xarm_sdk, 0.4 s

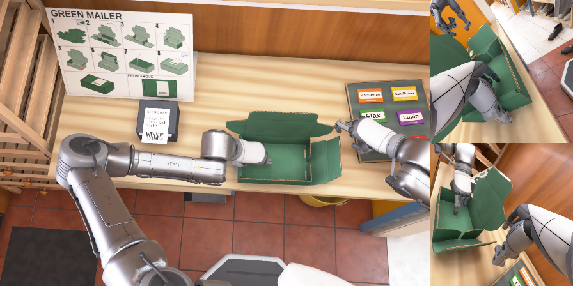R 550 -192 142, 22 24 -95, 59 74 32, 28, tips 15 20 122, 16 82 123, 7 47 80, -11 44 72. L 493 65 17, 7 2 -100, -15 99 1, 58, tips 10 -1 134, 16 -104 134, 7 -47 79, -11 -43 70. Base. Camera 128 144 1246, 33 3 -94, 7 -100 -1
right.set_servo_cartesian([549.9, -192.2, 142.0, 161.0, 1.1, 141.1])
right.set_gripper_position(227)
right.move_thumb(14.7, 20.4, 122.2)
right.move_index(16.4, 82.0, 123.2)
right.move_middle(6.7, 46.7, 79.9)
right.move_ring(-10.8, 43.5, 71.6)
left.set_servo_cartesian([492.7, 65.3, 16.9, 179.5, 4.2, -171.2])
left.set_gripper_position(479)
left.move_thumb(10.5, -1.0, 133.6)
left.move_index(15.9, -104.1, 134.3)
left.move_middle(6.9, -47.1, 79.1)
left.move_ring(-10.7, -43.5, 70.0)
base.move(0.0, 0.0, 0.0)

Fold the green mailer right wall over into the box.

right.set_servo_cartesian([518.8, -214.2, 136.4, 157.0, -0.8, 157.1])
right.set_gripper_position(229)
right.move_thumb(14.7, 20.3, 122.2)
right.move_index(16.6, 82.3, 123.3)
right.move_ring(-11.6, 43.6, 71.3)
left.set_servo_cartesian([493.3, 68.4, 7.8, 177.1, 4.1, -170.9])
left.set_gripper_position(453)
left.move_thumb(10.7, -1.4, 133.7)
left.move_index(16.2, -99.9, 135.2)
left.move_middle(7.0, -47.1, 78.4)
left.move_ring(-10.7, -43.2, 69.2)
base.move(0.0, 0.1, 0.0)
